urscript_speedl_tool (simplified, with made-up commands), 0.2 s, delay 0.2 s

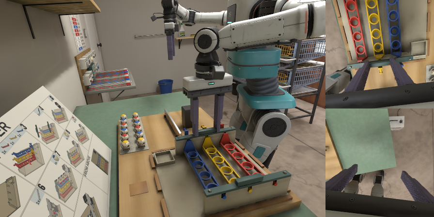R 39 149 1087, 0 100 0, 13 0 99, 128. L 112 298 514, 0 100 1, -97 0 -22, 59. Base. Camera 396, -3 39 92, 100 7 0

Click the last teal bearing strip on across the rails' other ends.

right: speedl(in_tool([0.000, 0.000, 0.000, 0.00, 0.00, 0.00]), a=5)
right: rq_move(0)
left: speedl(in_tool([0.000, 0.000, 0.000, 0.00, 0.00, 0.00]), a=5)
left: rq_move(108)
set_base([0.000, 0.000, 0.00])
